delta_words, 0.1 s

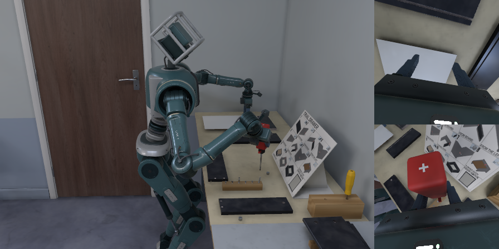R 319 599 1306, 40 70 59, 83 -1 -55, 42. L 386 742 2070, -1 100 -1, 0 -1 -100, 84. Base. Camera 829, 0 36 93, 100 1 0

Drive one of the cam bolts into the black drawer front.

R left 1 down 16 near 1 close 10 L right 0 B500500500
